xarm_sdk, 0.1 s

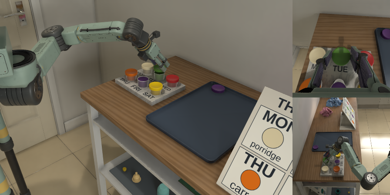R 787 144 95, 58 24 -78, 38 -92 0, 55. Base. Camera 293 -852 629, 33 77 -54, 92 -40 0
arm.set_servo_cartesian([787.2, 144.4, 94.5, 180.0, -38.9, 22.4])
arm.set_gripper_position(389)
base.move(0.0, 0.0, 0.0)

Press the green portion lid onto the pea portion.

arm.set_servo_cartesian([787.2, 144.4, 88.5, 179.9, -39.0, 22.4])
arm.set_gripper_position(304)
base.move(-0.3, 0.2, 0.0)
